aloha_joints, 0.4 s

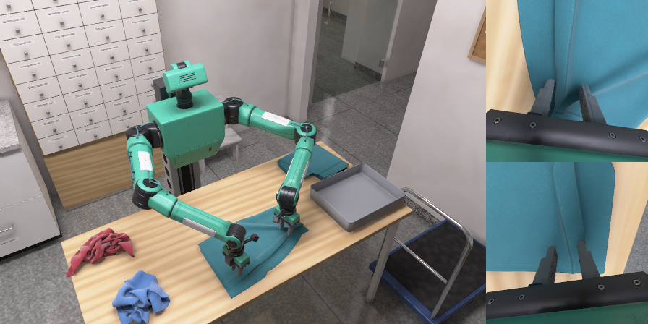R joints 94 17 -114 63 -76 72 -60, 738 -123 47, 1 0 -100, 98 22 1, 30. L joints 87 32 -98 84 -92 81 -26, 664 176 47, 0 1 -100, -98 -22 0, 38. Torso joints 585. Base. Camera 1590 -587 1369, -68 40 -62, 51 86 -1
[1.512, 0.563, -1.704, 1.458, -1.609, 1.408, -0.450, 0.34, 1.647, 0.297, -1.984, 1.095, -1.324, 1.252, -1.047, 0.27, 0.585, 0.000, 0.000, 0.000]

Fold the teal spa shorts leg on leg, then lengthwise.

[1.505, 0.561, -1.706, 1.458, -1.613, 1.403, -0.447, 0.27, 1.641, 0.297, -1.985, 1.097, -1.327, 1.246, -1.043, 0.27, 0.585, 0.000, 0.000, 0.000]
